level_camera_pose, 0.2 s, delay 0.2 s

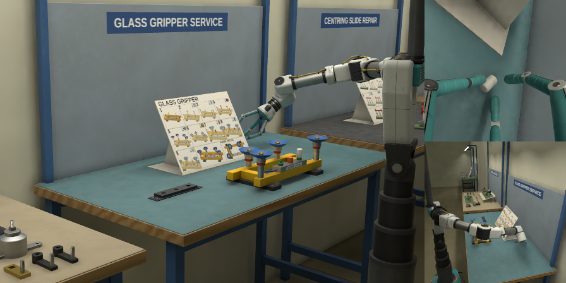R 127 570 2739, -73 63 -28, -59 -38 71, 33, tips 0 -23 199, 20 11 199, -20 11 200. Base. Camera 618, 0 21 98, 100 -2 0
R532643935427563472441462571033t500500500i500500500m500500500 B500500500

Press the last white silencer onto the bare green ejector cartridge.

R530643935426562473441461571033m501500499
